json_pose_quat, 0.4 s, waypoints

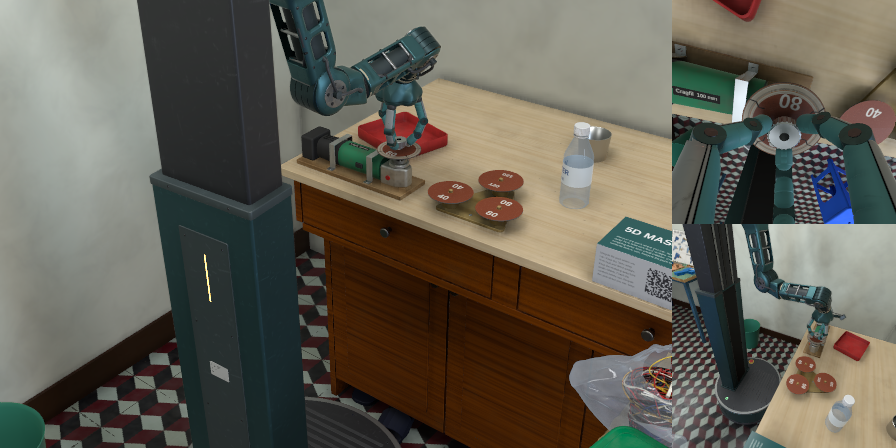R 431 -6 122, 0 0 -100, -34 -94 0, 30, tips 0 -23 152, 20 12 152, -20 12 152. Base. Camera -1111 -1014 1014, 68 52 -51, 59 -80 -3
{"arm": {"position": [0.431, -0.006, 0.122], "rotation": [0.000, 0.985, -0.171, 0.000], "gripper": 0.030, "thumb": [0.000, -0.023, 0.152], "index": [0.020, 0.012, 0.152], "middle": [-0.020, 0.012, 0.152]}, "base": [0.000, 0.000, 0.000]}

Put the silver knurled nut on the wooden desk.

{"arm": {"position": [0.431, -0.006, 0.142], "rotation": [0.001, 1.000, -0.021, 0.001], "gripper": 0.015, "thumb": [0.000, -0.014, 0.149], "index": [0.011, 0.006, 0.148], "middle": [-0.010, 0.005, 0.148]}}
